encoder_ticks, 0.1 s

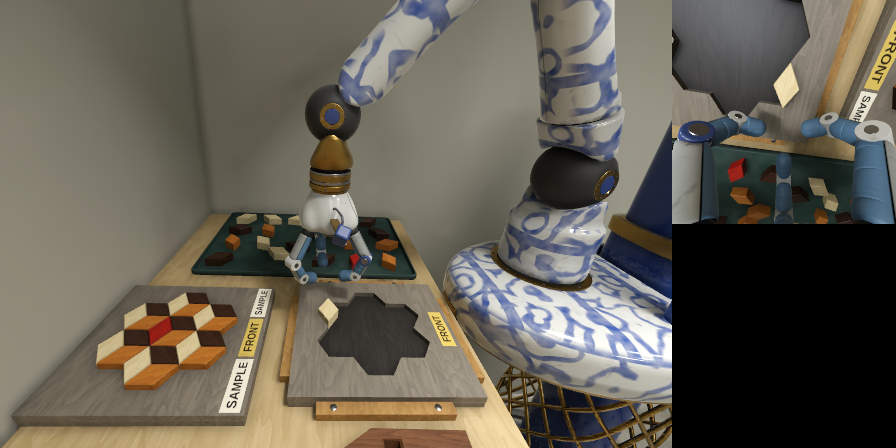R joints -18 22 -14 118 10 41 17, 452 45 56, 0 2 -100, 94 -34 -1, 43, tips 0 -30 133, 25 14 132, -26 14 133. Torso joints 510. Base. Camera 462 467 338, -5 -91 -41, -100 3 5
1841,2298,1883,3395,2163,2509,2239,43,0,-30,133,25,14,132,-26,14,133,510,0,0,2048

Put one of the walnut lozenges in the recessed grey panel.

1870,2303,1827,3399,2178,2512,2326,43,0,-31,133,25,14,132,-26,15,133,510,0,0,2048
